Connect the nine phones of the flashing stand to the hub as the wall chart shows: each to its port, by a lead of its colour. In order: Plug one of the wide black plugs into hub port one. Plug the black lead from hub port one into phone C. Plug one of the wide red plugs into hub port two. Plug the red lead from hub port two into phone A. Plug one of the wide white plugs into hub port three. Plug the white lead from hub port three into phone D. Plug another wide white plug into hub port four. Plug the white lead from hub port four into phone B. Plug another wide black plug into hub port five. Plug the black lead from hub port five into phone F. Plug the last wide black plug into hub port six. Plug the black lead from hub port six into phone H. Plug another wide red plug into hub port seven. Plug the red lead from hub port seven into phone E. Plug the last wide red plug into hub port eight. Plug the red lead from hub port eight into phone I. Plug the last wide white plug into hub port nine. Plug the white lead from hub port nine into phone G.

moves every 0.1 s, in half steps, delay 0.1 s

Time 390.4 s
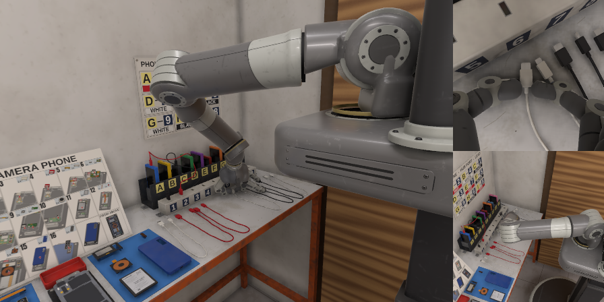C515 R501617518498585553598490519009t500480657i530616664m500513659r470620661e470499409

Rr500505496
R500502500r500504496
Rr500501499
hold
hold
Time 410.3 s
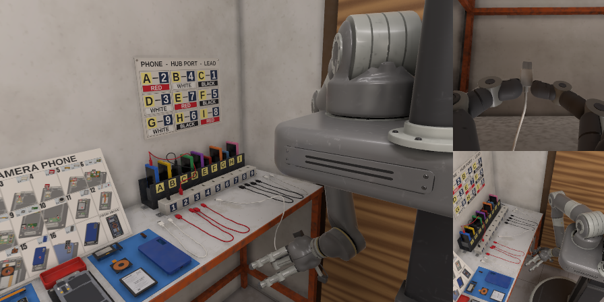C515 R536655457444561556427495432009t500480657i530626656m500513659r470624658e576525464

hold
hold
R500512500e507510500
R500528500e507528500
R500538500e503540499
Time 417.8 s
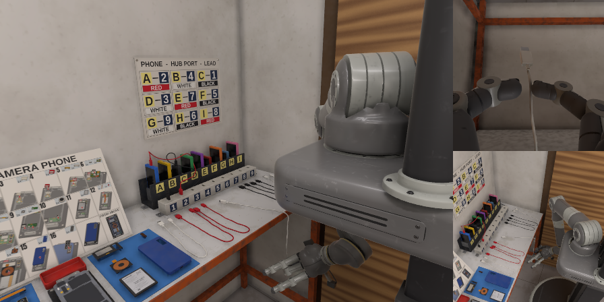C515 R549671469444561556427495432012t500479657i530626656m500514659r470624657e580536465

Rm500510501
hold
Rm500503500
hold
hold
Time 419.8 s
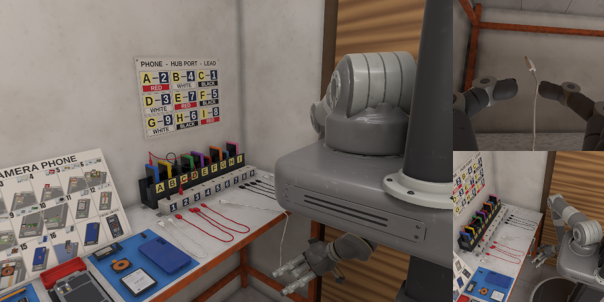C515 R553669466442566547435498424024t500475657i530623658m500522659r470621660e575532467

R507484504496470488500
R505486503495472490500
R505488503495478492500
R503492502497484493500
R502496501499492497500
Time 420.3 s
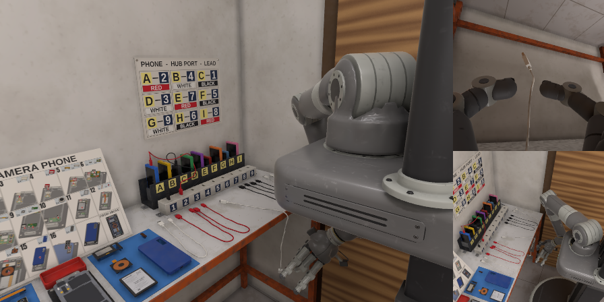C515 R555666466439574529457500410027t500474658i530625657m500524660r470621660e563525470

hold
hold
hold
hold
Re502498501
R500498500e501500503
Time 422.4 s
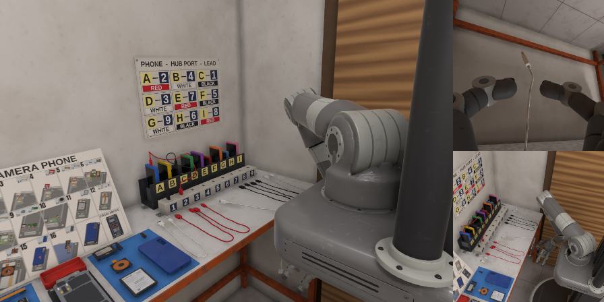C515 R555665467439575527460500408027t500474658i530625657m500524660r470621660e557526471

hold
hold
hold
R491508507500494500500
R480516514499488497500
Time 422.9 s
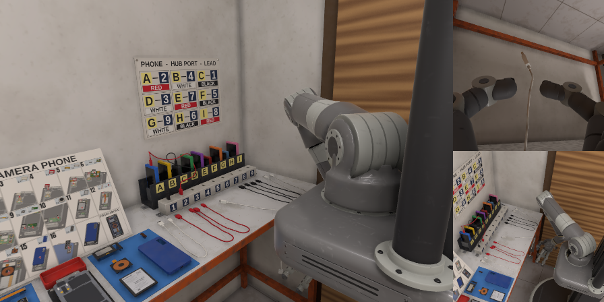C515 R555665466439575526460500408027t500474658i530625657m500524660r470621660e558526471

R467526524499482497500
R456534530499476497500
R454540533499472497500
R454538533499472497500
R464530525499480497500
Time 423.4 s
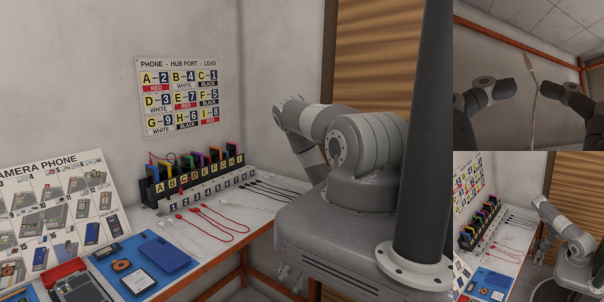C515 R545673473436576514479500402027t500474658i530625657m500524660r470621660e547532470

R476518516499486497500
R489508507
hold
R500500500
hold
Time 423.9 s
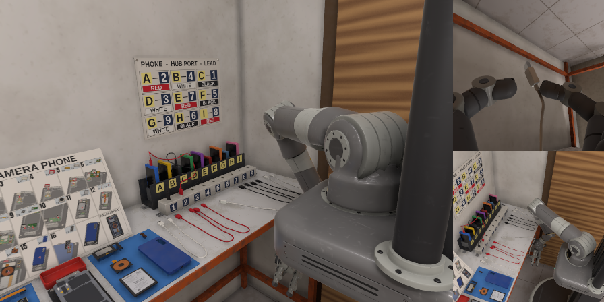C515 R539678477436577506491500400027t500474658i530625657m500524660r470621660e541535469

hold
hold
hold
hold
R499500497506504501500
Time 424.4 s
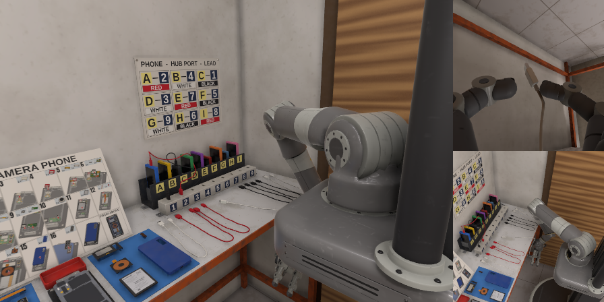C515 R539678477436577506491500400027t500474658i530625657m500524660r470621660e541535469

R497498493512508500500
R495498490519512500500
R492498486524516498500
R491498483527520498500
R490498485529520499500
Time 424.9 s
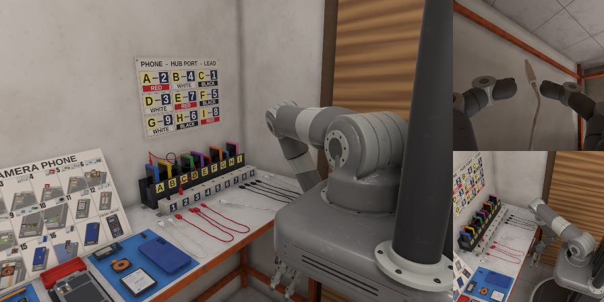C515 R538677475438575522482513403027t500474658i530625657m500524660r470621660e543535470

R491498483527518498500
R493498484524518498500
R494500487521516501500
R495500492514510499500
R498500496507504500500
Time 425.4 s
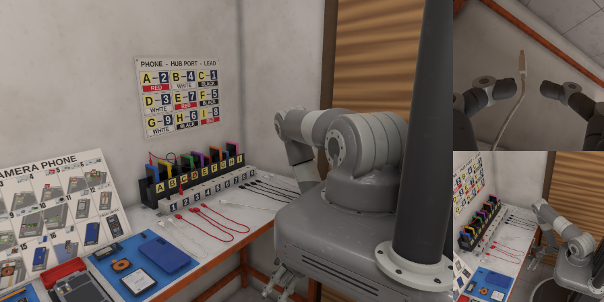C515 R536677472445568549466536413027t500474658i530625657m500524660r470621660e551540471

hold
hold
hold
hold
hold
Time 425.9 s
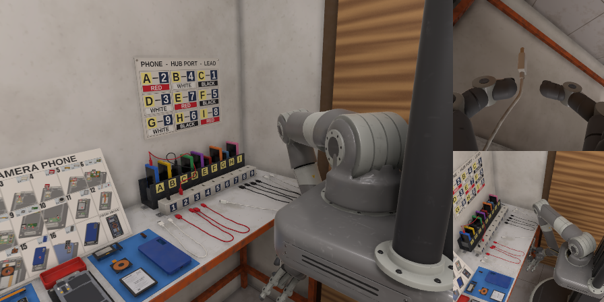C515 R536677471446566553465539415027t500474658i530625657m500524660r470621660e552541471

hold
R503502502499496497500
R510506503500492493500
R514510504500488488500
R517512503500484488500
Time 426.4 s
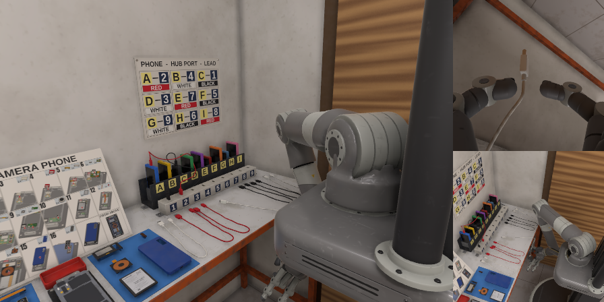C515 R537677472447568551468540414027t500474658i530625657m500524660r470621660e550541470

R516510505500484488500
R509508508499488490500
R500504507499492495500
R497502505
hold
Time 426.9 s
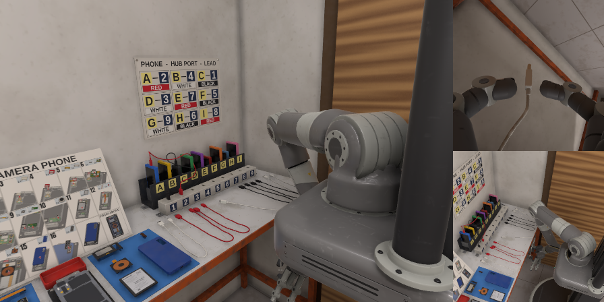C515 R540680473447573544483542411027t500474658i530625657m500524660r470621660e543541469

hold
hold
Rt500506500m500495500r500504497
hold
hold
Rt500504500m500495500
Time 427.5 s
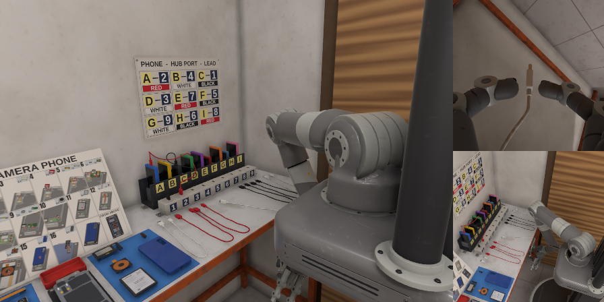C515 R540680473447573544483542411021t500477658i530625657m500521660r470623658e543541469

Rm500495500
Rt500503500
Rt500503499m500495500
Rt500504499m500495500
Rt500504500
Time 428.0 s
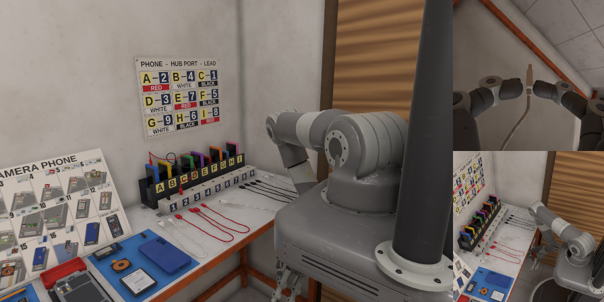C515 R540680473447573544483542411010t500481658i530625657m500515660r470625657e543541469

Rt500504500m500495500
Rt500501499i500499501m500496498r500499501
Rt500505496i500494505m500488493r500495504
Rt500510493i500493506m500481487r500493506
Rt500512492i500493506m500480486r500493506
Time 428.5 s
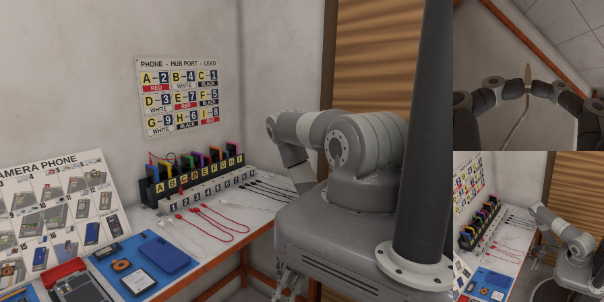C515 R540680473447573544483542411004t500484658i530624658m500511660r470624658e543541469

Rt500513493i500492506m500480487r500492506
Ri500492506r500492506
Ri500492506m500480488r500492506
Ri500492505r500492505
Ri500492505r500492505
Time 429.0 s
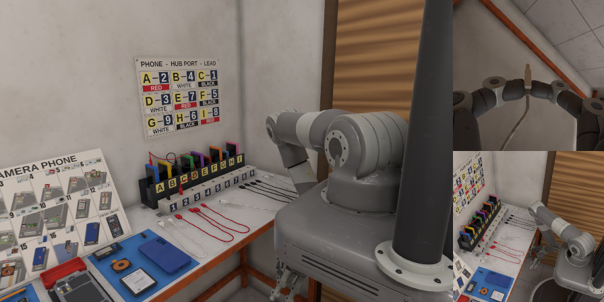C515 R540680473447573544483542411001t500485657i530612667m500510659r470612667e543541469

Ri500511492r500511492
Ri500513491r500513491
Ri500512491r500512491
Ri500507494r500507494
Ri500507494r500507494
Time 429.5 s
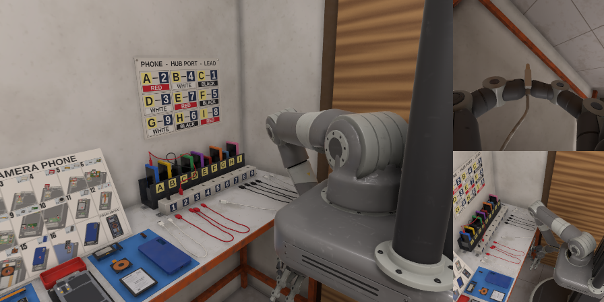C515 R540680473447573544483542411001t500485657i530619662m500510659r470618662e543541469

Ri500507494r500507494
hold
hold
hold
hold
R502488497
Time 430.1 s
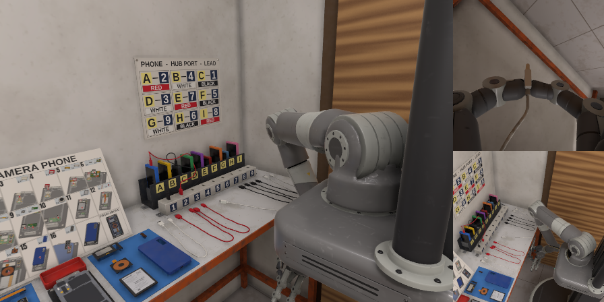C515 R540680473447573544483542411001t500485657i530626656m500510659r470626656e543541469

R506476494
R510462492
R512452488
R513448487
R514446488
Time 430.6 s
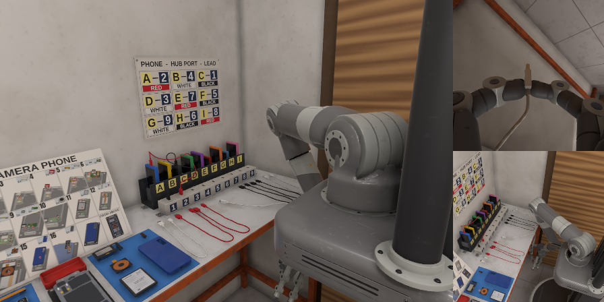C515 R542671471447573544483542411001t500485657i530626655m500510659r470626656e543534470

R512446488
R513446487
R513448487
R512448488
R513448487
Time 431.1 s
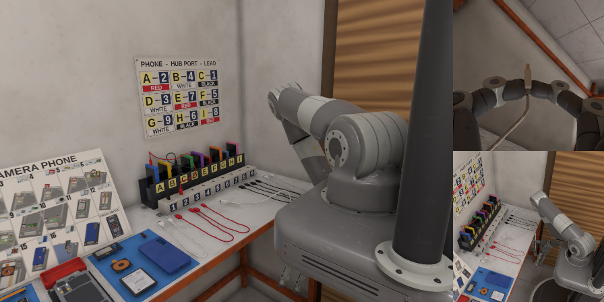C515 R546655467447573544483542411001t500485657i530626655m500510659r470626656e545521469

R513448487
R510458492
R506472494
R502488497
R501496498
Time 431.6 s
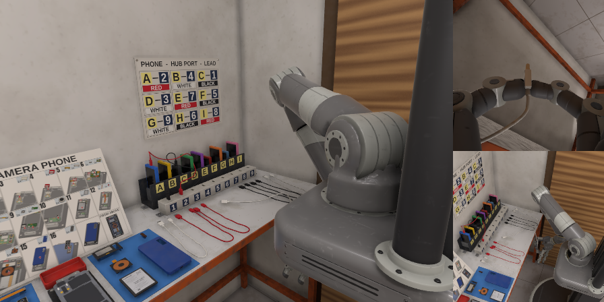C515 R548644465447573544483542411001t500485657i530626655m500510659r470626656e545510467

hold
hold
hold
hold
R500496500e499498502
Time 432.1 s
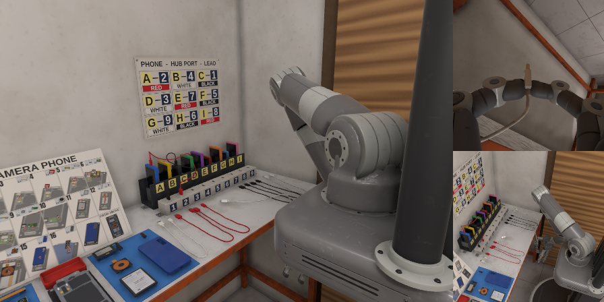C515 R548644464447573544483542411001t500485657i530626655m500510659r470626656e546509467

R500486500e497486501
R500476500e500476500
R500464500e500464500
R500454500e498454499
R500446500e498446496
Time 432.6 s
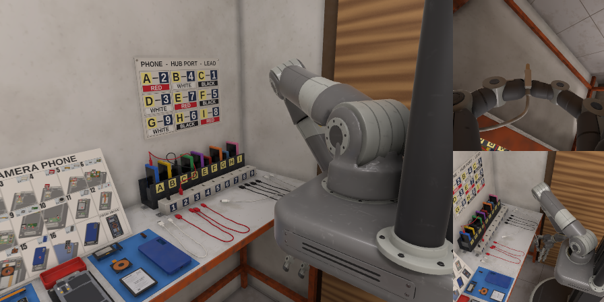C515 R548637465447573544483542411001t500485657i530626655m500510659r470626656e545504467

R500452500e499452497
R500458500e500460500
R499460502e502462501
R500458500e500458500
R500460500e500460500
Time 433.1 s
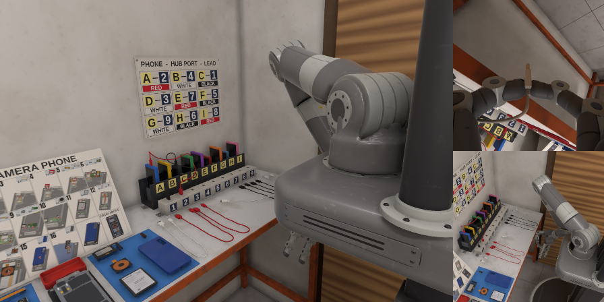C515 R548624465447573544483542411001t500485657i530626655m500510659r470626656e545491467

R500462500e502462501
R500458500e500460500
R500458500e500460500
R500458500e500458500
R500460500e502458501
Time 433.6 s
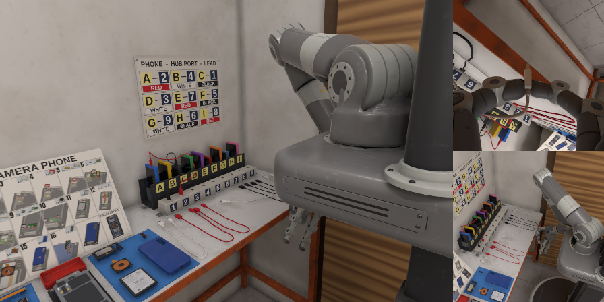C515 R548613464447573544483542411001t500485657i530626655m500510659r470626656e545479467

R500458500e502460501
R500462500e502464501
R500472500e502474504
R500486500
hold
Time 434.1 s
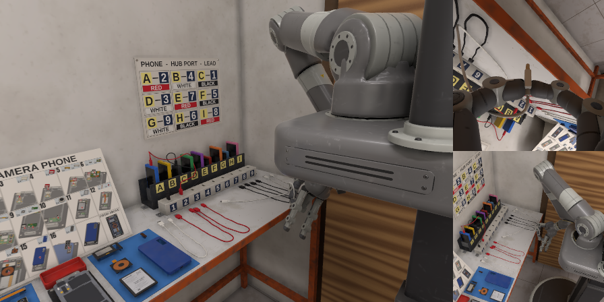C515 R548603465447573544483542411001t500485657i530626655m500510659r470626656e545469467

hold
hold
hold
hold
hold
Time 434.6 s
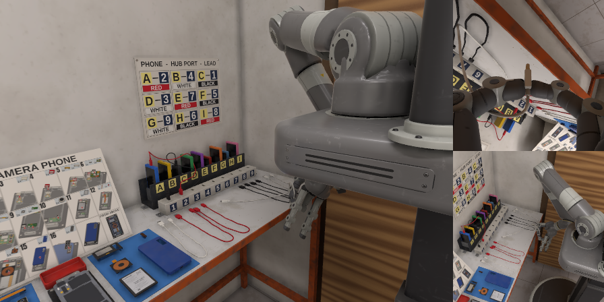C515 R548603465447573544483542411001t500485657i530626655m500510659r470626656e545469468

hold
hold
R493498503500502500500
R485496505497504501500
R469492512495506501500
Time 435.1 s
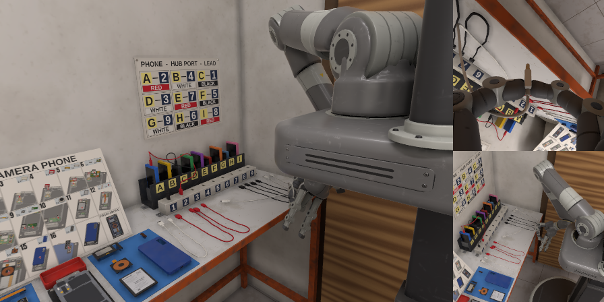C515 R547603465447573544482541411001t500485657i530626655m500510659r470626656e545468467

R453490521492510505500
R437486527490514505500
R425482532487516506500
R417482534487518506500
R414482535487520506500
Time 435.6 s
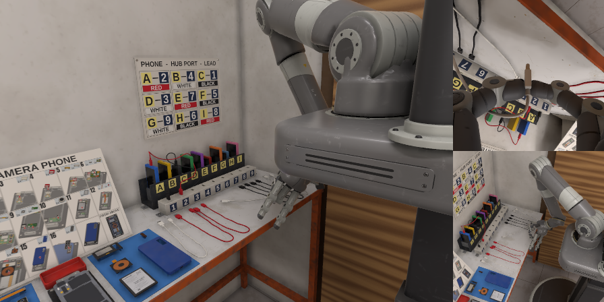C515 R531599472449574543470531410001t500485657i530626655m500510659r470626656e535458462

R417480534487520506500
R417480534487518506500
R415482533486518508500
R416482536486520508500
R416480536487520506500
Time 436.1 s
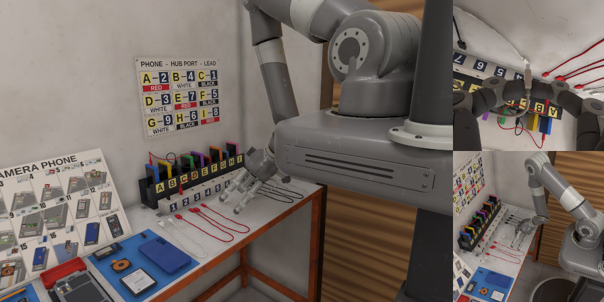C515 R507594482451576543451517414001t500485657i530626655m500510659r470626656e524445452

R417480534487518506500
R417482534489518507500
R416482536489520507500
R416482536487520506500
R417482534487518506500
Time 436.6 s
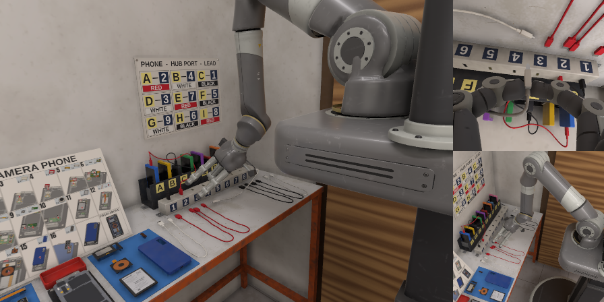C515 R483590492454578542435503424001t500485657i530626655m500510659r470626656e517439444

R427490533490516505500e490502497
R437500532493512503500
R446512531496508502500
R456518530498504503500
R468526525499502502500
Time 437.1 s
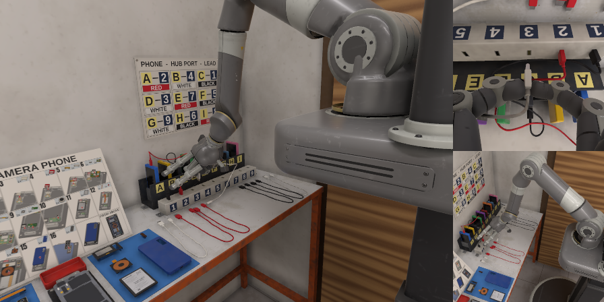C515 R465590501456580542426494433001t500485657i530626655m500510659r470626656e513441443

R478528522
R485524514
R489520510
R494514506
R498510503
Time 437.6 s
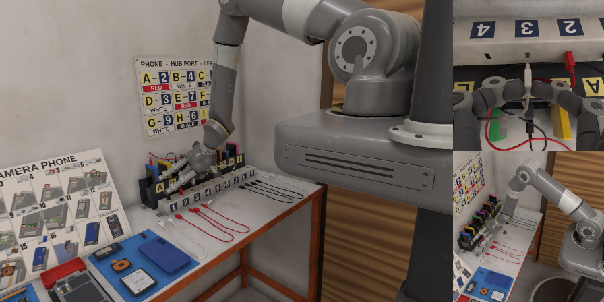C515 R460596505456580542426494433001t500485657i530626655m500510659r470626656e510449446

hold
R500500500
hold
hold
hold
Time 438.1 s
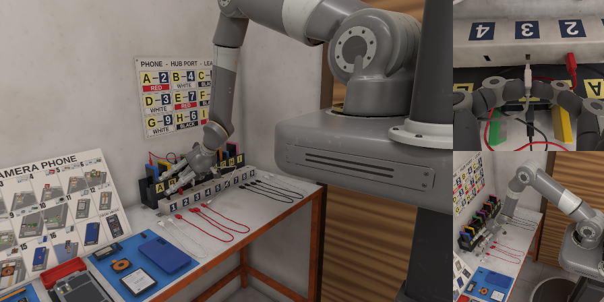C515 R460597506456580542426494433001t500485657i530626655m500510659r470626656e510450446

hold
hold
hold
hold
hold
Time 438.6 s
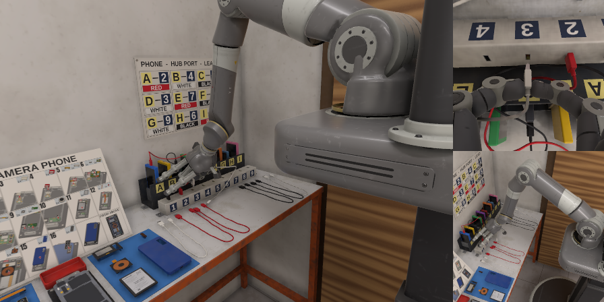C515 R460597506456580542426494433001t500485657i530626655m500510659r470626656e510450446

hold
hold
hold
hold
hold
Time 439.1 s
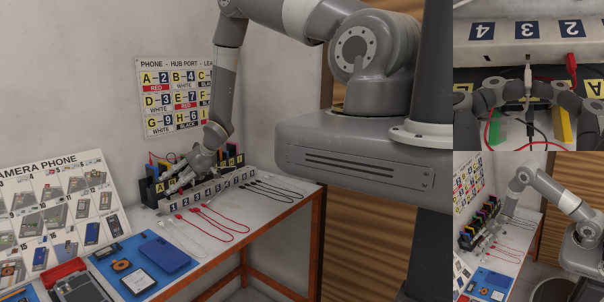C515 R460597506456580542426494433001t500485657i530626655m500510659r470626656e509450446

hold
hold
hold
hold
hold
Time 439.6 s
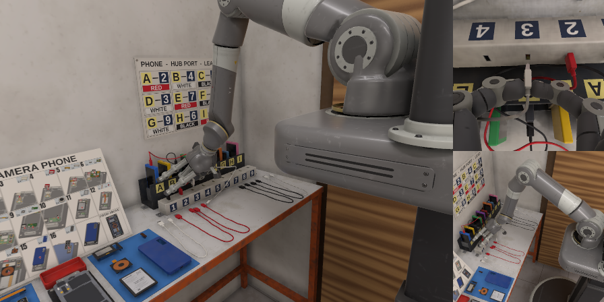C515 R460597506456580542426494433001t500485657i530626655m500510659r470626656e509450446

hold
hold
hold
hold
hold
